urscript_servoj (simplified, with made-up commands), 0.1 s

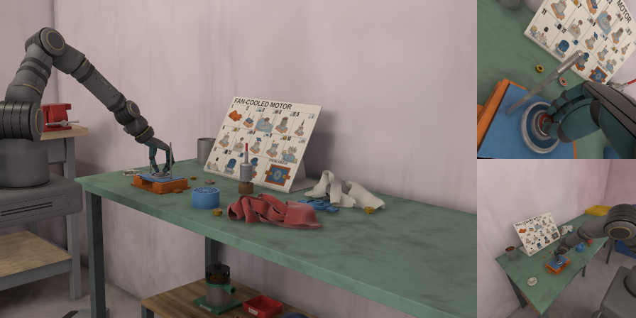R joints -49 40 -40 108 -6 12 52, 540 72 59, 0 1 -100, 91 -41 0, 11, tips 13 28 104, 20 52 105, 5 51 104. Torso joints 592. Base. Camera -518 -1427 463, 67 72 -20, 73 -68 1
servoj([-0.8507, 0.6982, -0.6952, 1.8857, -0.0992, 0.2062, 0.9035])
rq_move(219)
set_thumb([0.013, 0.028, 0.104])
set_index([0.020, 0.052, 0.105])
set_middle([0.005, 0.051, 0.104])
set_torso([0.592])
set_base([0.000, 0.000, 0.0000])

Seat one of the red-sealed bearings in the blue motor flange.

servoj([-0.8465, 0.7443, -0.6854, 1.8790, -0.0897, 0.1826, 0.9162])
rq_move(221)
set_thumb([0.013, 0.030, 0.104])
set_index([0.020, 0.053, 0.105])
set_middle([0.005, 0.052, 0.105])
